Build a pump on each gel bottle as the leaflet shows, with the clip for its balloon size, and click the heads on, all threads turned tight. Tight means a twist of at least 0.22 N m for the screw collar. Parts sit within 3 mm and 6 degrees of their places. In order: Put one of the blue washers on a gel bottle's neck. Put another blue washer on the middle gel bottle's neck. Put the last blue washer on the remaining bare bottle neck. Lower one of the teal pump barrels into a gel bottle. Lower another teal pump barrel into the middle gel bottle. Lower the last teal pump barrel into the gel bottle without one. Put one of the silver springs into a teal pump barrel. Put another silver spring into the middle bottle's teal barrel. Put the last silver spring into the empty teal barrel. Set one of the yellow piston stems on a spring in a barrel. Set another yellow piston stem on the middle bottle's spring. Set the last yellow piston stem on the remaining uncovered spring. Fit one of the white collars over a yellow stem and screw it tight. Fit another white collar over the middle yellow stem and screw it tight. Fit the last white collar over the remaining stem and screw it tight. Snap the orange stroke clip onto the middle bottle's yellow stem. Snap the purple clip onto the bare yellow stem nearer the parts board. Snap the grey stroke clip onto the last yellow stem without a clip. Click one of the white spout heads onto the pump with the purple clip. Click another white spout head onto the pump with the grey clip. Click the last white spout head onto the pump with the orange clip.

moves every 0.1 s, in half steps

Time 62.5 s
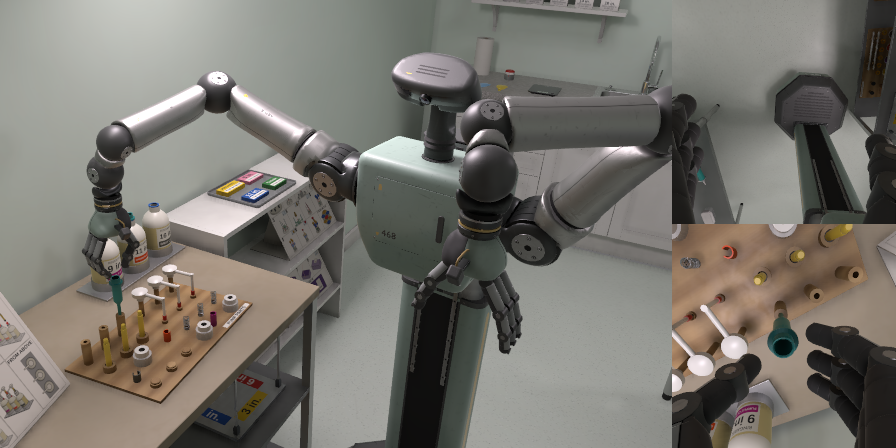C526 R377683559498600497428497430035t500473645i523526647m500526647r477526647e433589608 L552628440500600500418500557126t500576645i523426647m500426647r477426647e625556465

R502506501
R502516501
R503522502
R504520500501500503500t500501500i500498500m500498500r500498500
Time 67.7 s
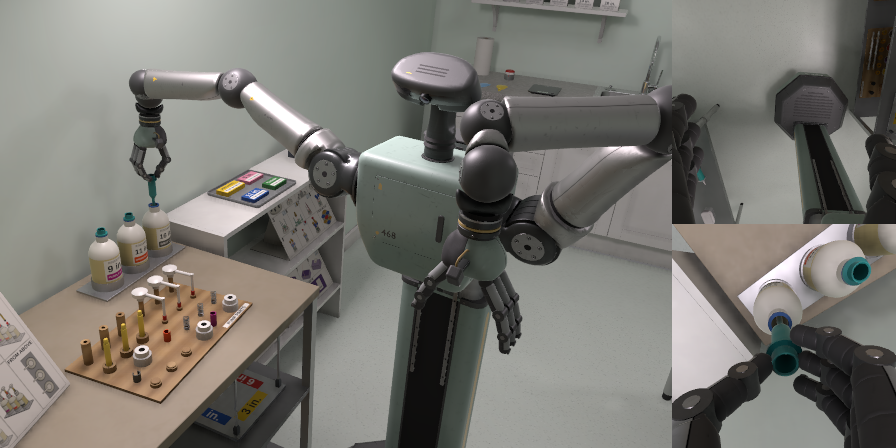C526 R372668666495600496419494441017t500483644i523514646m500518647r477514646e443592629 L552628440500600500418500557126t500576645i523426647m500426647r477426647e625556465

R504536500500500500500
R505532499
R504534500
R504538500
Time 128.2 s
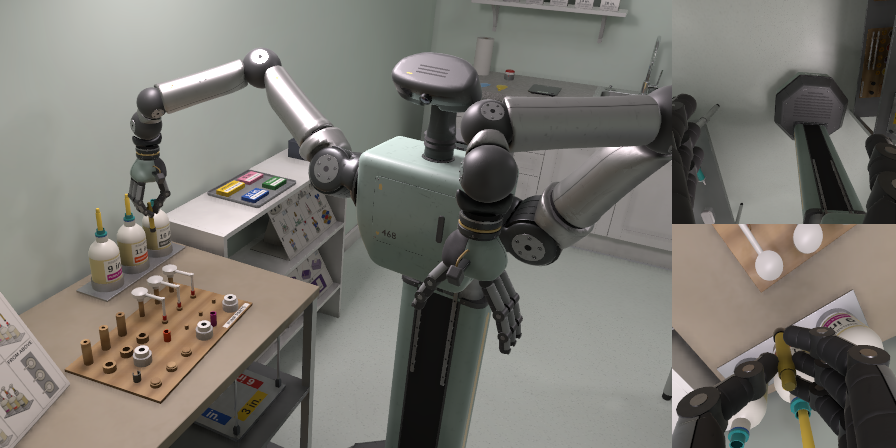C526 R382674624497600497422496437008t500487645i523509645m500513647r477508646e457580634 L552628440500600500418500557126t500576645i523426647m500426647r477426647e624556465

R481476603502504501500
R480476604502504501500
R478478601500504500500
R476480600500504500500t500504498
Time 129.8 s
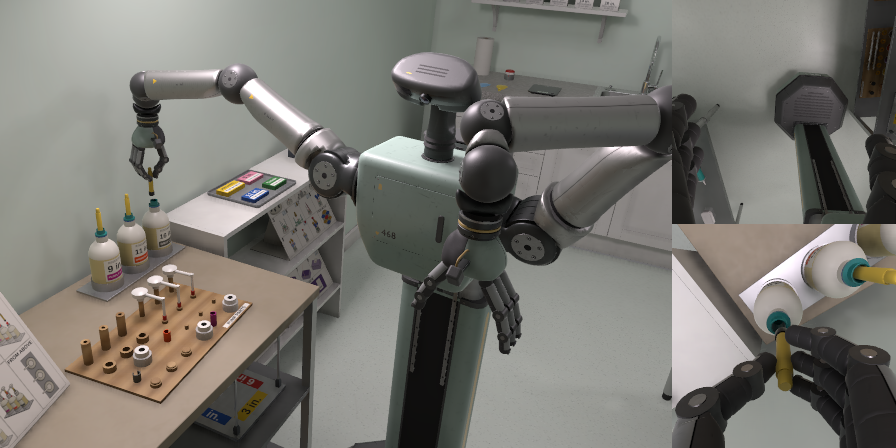C526 R371666665497600498420496440009t500486645i523510646m500512647r477509646e444588626 L552628440500600500418500557126t500576645i523426647m500426647r477426647e625556465

Rt500506498m500493498
Rt500507497i500498499m500492497
hold
Rt500506498i500499500
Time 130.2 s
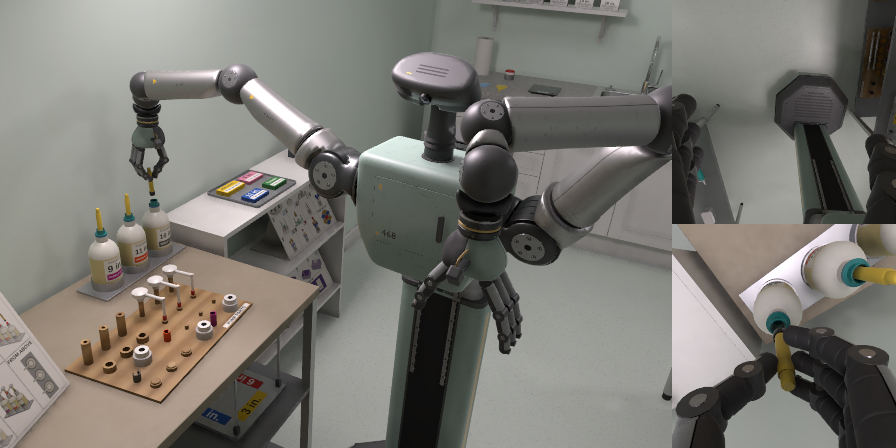C526 R371666665497600498420496440008t500487645i523509645m500513647r477509646e444588626 L552628440500600500418500557126t500576645i523426647m500426647r477426647e625556465

R504500500t500505498
R506508501501502503500
R509516501
R509518501501500503500t500504499
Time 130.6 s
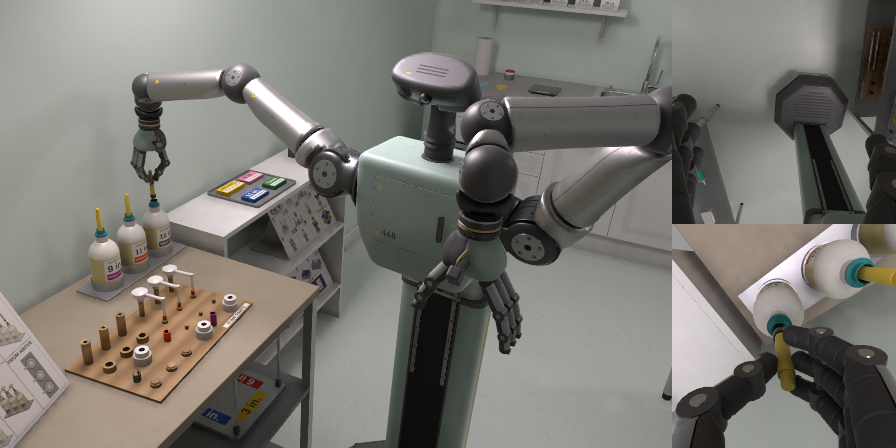C526 R372669665496600498419496441008t500487645i523509646m500513647r477508645e445588628 L552628440500600500418500557126t500576645i523426647m500426647r477426647e625556465

R506520501m500492497
R504520500i500501500
R505524499m500493498
R505524499t500504499r500501500
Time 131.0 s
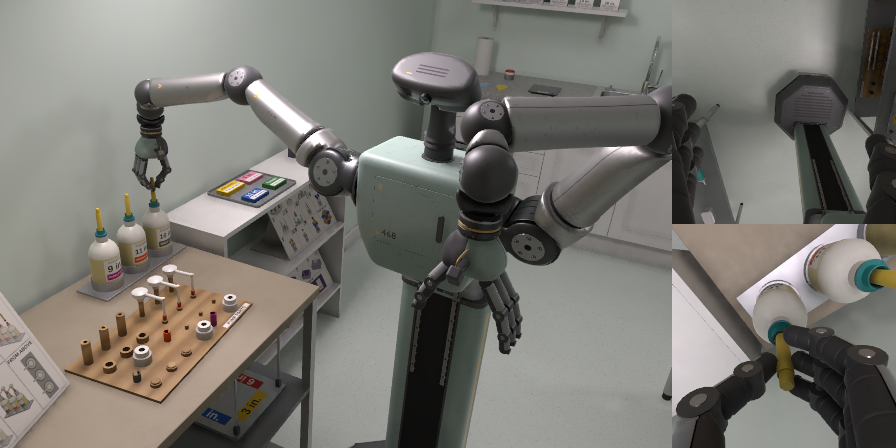C526 R373675665495600498419495441009t500486645i523509646m500513647r477508645e446590631 L552628440500600500418500557126t500576645i523426647m500426647r477426647e625556465

R504520500t500503499
R504510500
Ri500501500m500494498
hold
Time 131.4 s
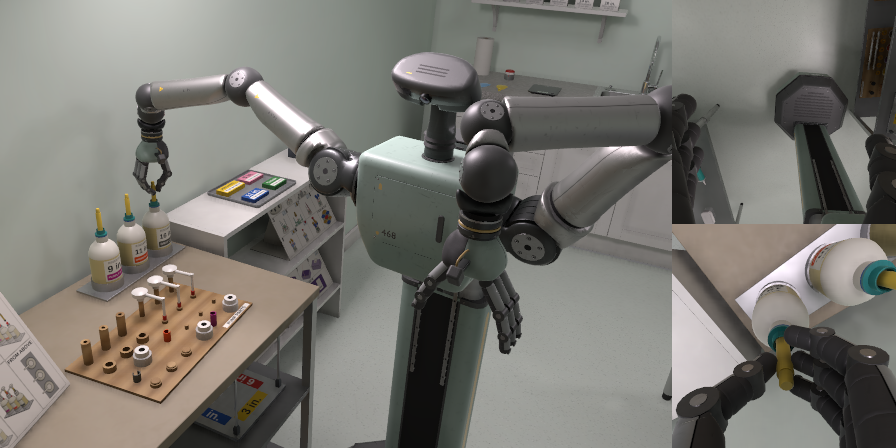C526 R373677665495600498419495441009t500486645i523510646m500513647r477509646e447591632 L552628440500600500418500557126t500576645i523426647m500426647r477426647e625556465

Rt500503499
Rt500502499m500496498
Rt500501500m500499500
Rt500499500m500501500
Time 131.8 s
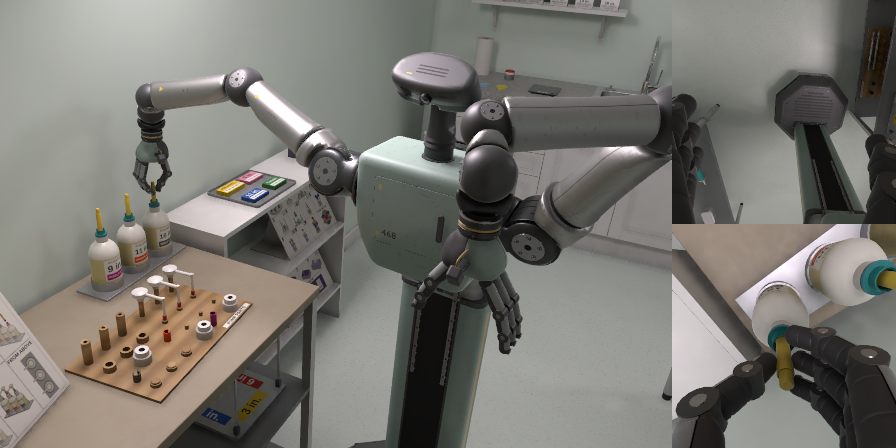C526 R373677665495600498419495441010t500486645i523510646m500514648r477509646e447591632 L552628440500600500418500557126t500576645i523426647m500426647r477426647e625556465

Ri500501500r500501500
Rt500499500m500501500r500502500
Rt500498500i500502500m500501500r500502500
Rt500496500i500504500m500504500r500504500
Rt500494499i500507500m500506499r500507500
Rt500495500i500507501m500505499r500507501
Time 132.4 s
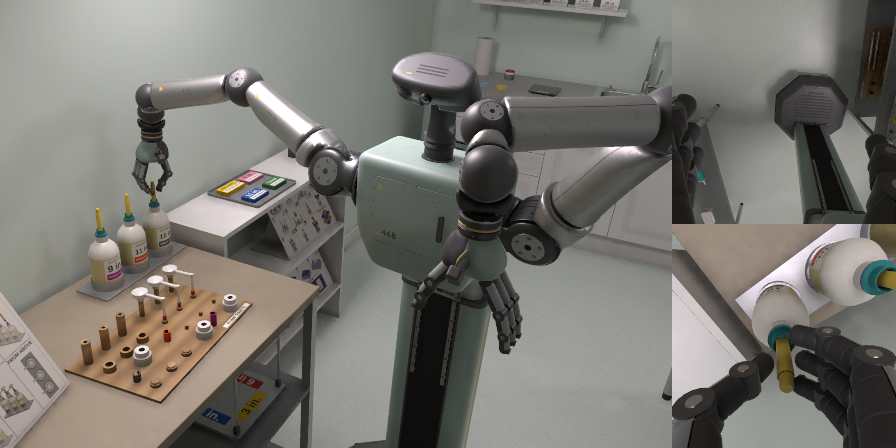C526 R373677665495600498419495441018t500482645i523514646m500517647r477514645e447591632 L552628440500600500418500557126t500576645i523426647m500426647r477426647e625556465

Rt500497500m500502499
Rr500503501
hold
R502494501
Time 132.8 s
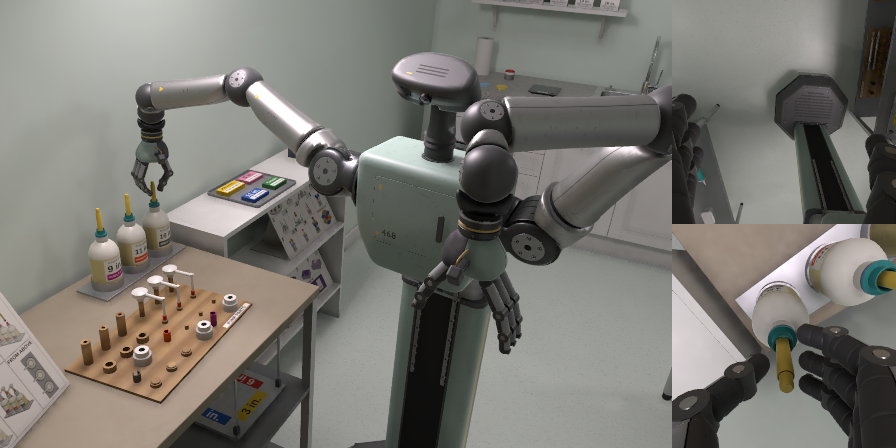C526 R373677665495600498419495441022t500479645i523519646m500519646r477519647e447591632 L552628440500600500418500557126t500576645i523426647m500426647r477426647e625556465

R502482501498500499500r500501500
R504468500498500496500
R504452500
R506444497500498500500
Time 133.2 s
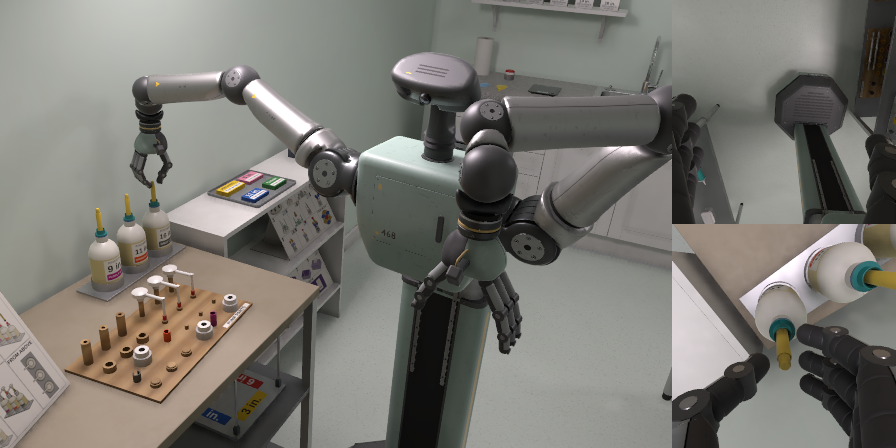C526 R373669665497600498419496441022t500479645i523519646m500519646r477519647e445589629 L552628440500600500418500557126t500576645i523426647m500426647r477426647e625556465

R519448483500496500500e521458492
R535462467500490500500t500498500i500503500m500502500r500502500e542446504
R555478446500480500500t500494500i500506500m500505500r500505500
R568498431500470500500t500491500i500509500m500509500r500509500
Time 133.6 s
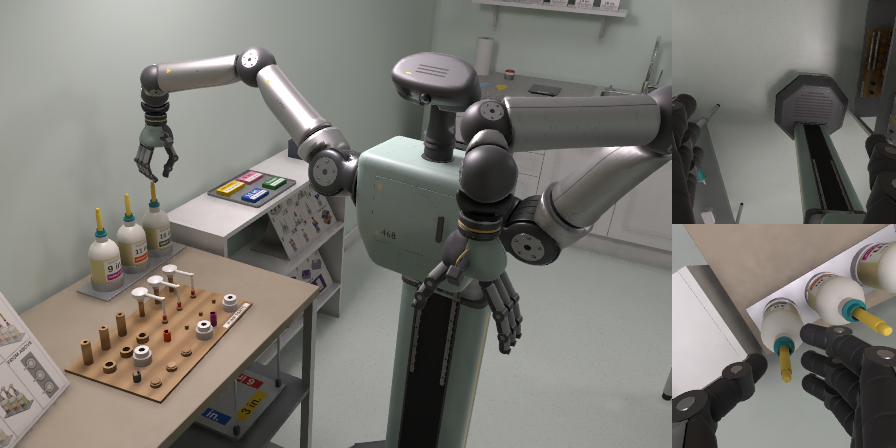C526 R381663656497600498427496432028t500476645i523523647m500522646r477522647e455578630 L552628440500600500418500557126t500576645i523426647m500426647r477426647e625556465

R570518428500466500500t500489500i500511500m500511500r500511500
R566532432500466500500t500488500i500511500m500512500r500512500
R562542434498464499500i500509500
R559548439498464499500i500505500
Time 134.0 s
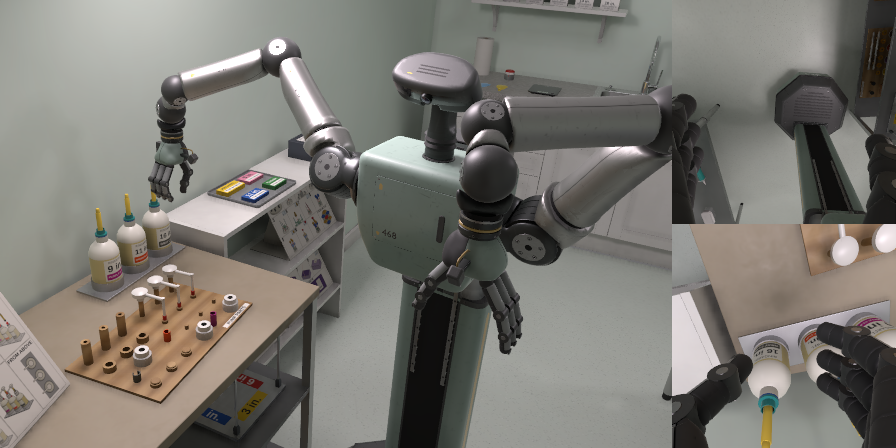C526 R395671641498600497448496415052t500465645i523534647m500534646r477534647e469573637 L552628440500600500418500557126t500576645i523426647m500426647r477426647e624556465

R555550442500466500500
R553548445500466500500t500498500
R552548447498464499500
R550550446498464499500e506502506
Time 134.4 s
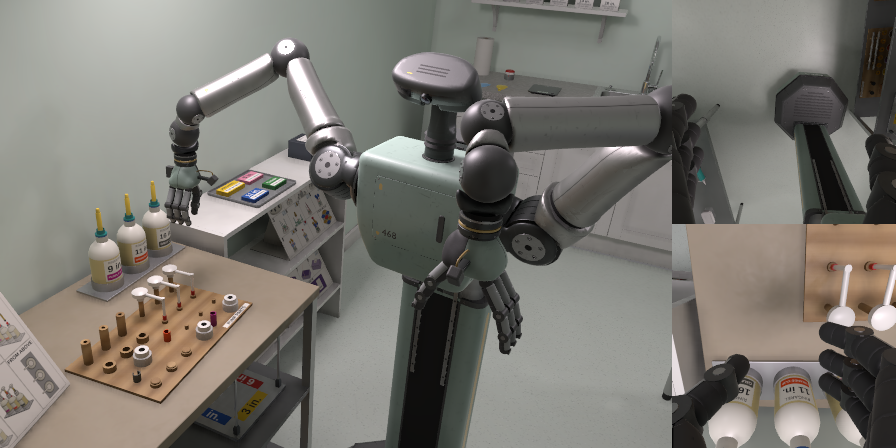C526 R407683628499600496473496404055t500463645i523535647m500535646r477535647e474574641 L552628440500600500418500557126t500576645i523426647m500426647r477426647e624556465

R549552448500466500500
R549554448500466500500
R550552446500466500500
R554554444500464500500
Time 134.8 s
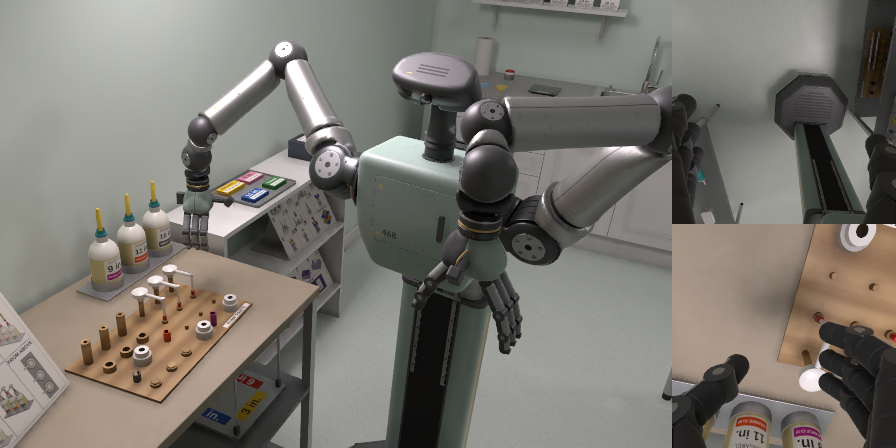C526 R417695616500600497499497400055t500463645i523535647m500535646r477535647e473576642 L552628440500600500418500557126t500576645i523426647m500426647r477426647e624556465

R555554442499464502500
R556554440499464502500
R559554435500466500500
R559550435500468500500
